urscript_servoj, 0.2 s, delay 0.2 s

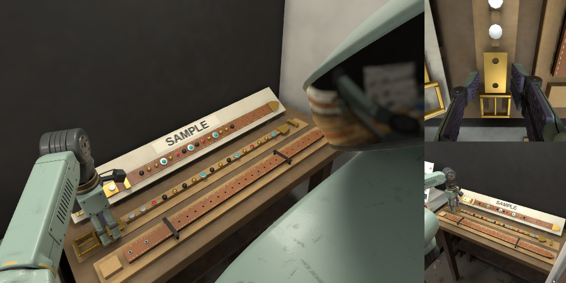R joints -78 102 80 105 75 96 61, 662 192 17, 0 0 -100, -100 0 0, 48. Torso joints 580. Base. Camera 139 205 576, 67 -44 -60, -60 -80 -8
servoj([-1.3614, 1.7829, 1.3983, 1.8354, 1.3173, 1.6767, 1.0683])
rq_move(154)
set_torso([0.580])
set_base([0.000, 0.000, 0.0000])

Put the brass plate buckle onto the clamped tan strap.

servoj([-1.3613, 1.7824, 1.3985, 1.8358, 1.3184, 1.6754, 1.0681])
rq_move(239)
set_base([0.000, 0.000, 0.0001])
